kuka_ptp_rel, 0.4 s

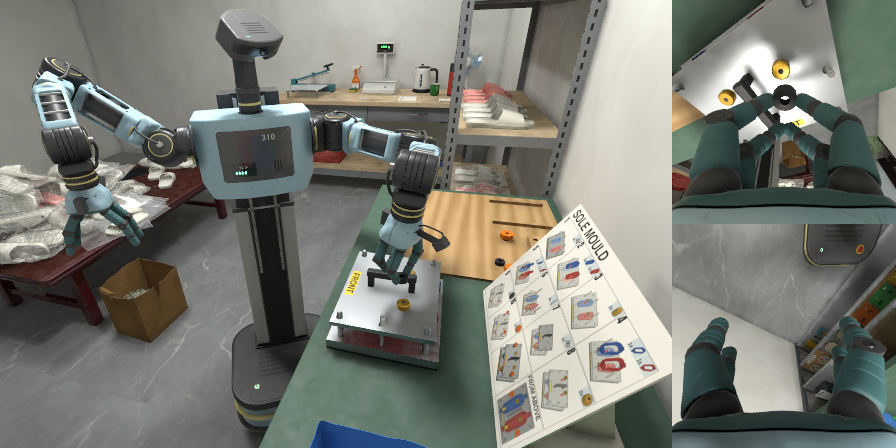R joints 25 132 -22 135 -56 71 112, 303 -360 197, 0 0 -100, 0 100 0, 112, tips 19 -66 131, 19 66 131, -19 66 131, -19 -66 131. L joints 86 37 -73 70 -91 107 -25, 548 236 167, -13 -7 -99, 53 -85 -1, 19, tips 19 18 130, 19 -17 131, -19 -5 130, -19 6 130. Torso joints 684. Base. Camera 1104 -10 603, -86 20 -48, 24 97 -3

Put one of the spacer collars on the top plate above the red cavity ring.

R: PTP_REL {A1 0.16, A2 0.09, A3 0.01, A4 0.13, A5 0.08, A6 0.03, A7 0.05}
L: PTP_REL {A1 -0.71, A2 -8.88, A3 -2.15, A4 -11.16, A5 -1.94, A6 -3.60, A7 -3.88}
L: GRIP(4.3)
